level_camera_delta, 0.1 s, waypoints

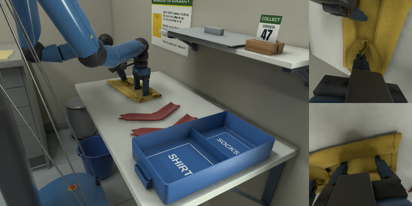R -63 423 1010, 0 100 0, 51 0 -86, 80. L -164 399 1121, 33 92 21, -79 39 -47, 4. Base. Camera 1257, 1 44 90, 100 -1 0

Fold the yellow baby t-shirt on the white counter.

R500503500501500500500 L496502497505500491497 B500500500
